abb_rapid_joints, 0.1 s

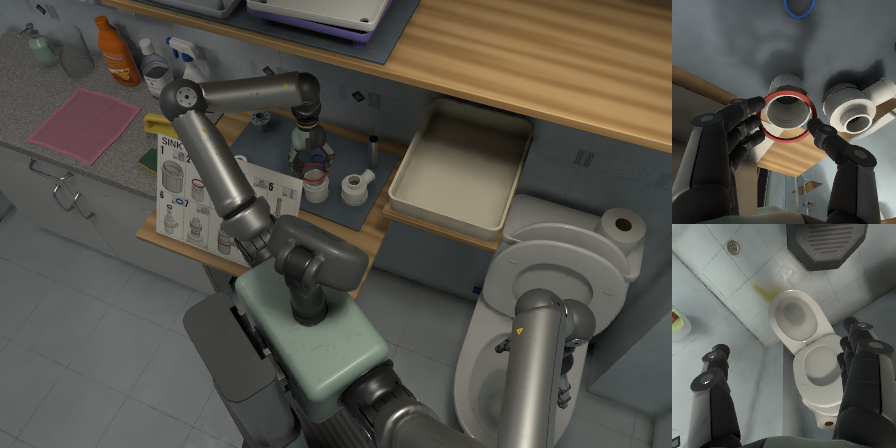R joints 1 140 25 126 -69 52 58, 369 -312 228, 0 0 -100, 0 100 0, 126, tips 0 -75 145, 23 74 147, 0 74 147, -23 74 147. L joints 9 130 -13 120 -68 42 -95, 333 464 119, -9 -13 -99, 84 -54 0, 54, tips 0 37 145, 23 -30 147, 0 -35 146, -23 -30 146. Torso joints 594. Base. Camera -128 -430 1339, 28 48 -83, 83 -56 -4
T_ROB_R: MoveAbsJ [1.2,140.1,25.2,126.1,-69.3,52.3,57.8], vmax, fine, tool0;
T_ROB_R: g_MoveTo 126.1;
T_ROB_R: Set_thumb [0.0,-75.3,145.1];
T_ROB_R: Set_index [23.0,73.6,146.7];
T_ROB_R: Set_middle [0.0,73.6,146.7];
T_ROB_R: Set_ring [-23.0,73.6,146.7];
T_ROB_L: MoveAbsJ [9.3,129.8,-12.8,119.9,-68.4,41.9,-94.6], vmax, fine, tool0;
T_ROB_L: g_MoveTo 53.9;
T_ROB_L: Set_thumb [0.0,36.8,145.1];
T_ROB_L: Set_index [23.0,-29.6,146.5];
T_ROB_L: Set_middle [0.0,-34.7,146.3];
T_ROB_L: Set_ring [-23.0,-30.0,146.4];
Set_torso [594.1];
Set_base [0.0,0.0,0.0];

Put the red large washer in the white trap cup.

T_ROB_R: MoveAbsJ [1.2,140.0,25.2,126.2,-69.3,52.2,57.8], vmax, fine, tool0;
T_ROB_L: MoveAbsJ [9.5,129.3,-13.4,120.4,-68.0,41.9,-94.3], vmax, fine, tool0;
T_ROB_L: g_MoveTo 38.8;
T_ROB_L: Set_thumb [0.0,26.1,143.5];
T_ROB_L: Set_index [23.0,-25.9,145.6];
T_ROB_L: Set_middle [0.0,-29.8,145.7];
T_ROB_L: Set_ring [-23.0,-25.3,145.4];
Set_base [0.0,0.1,0.0];
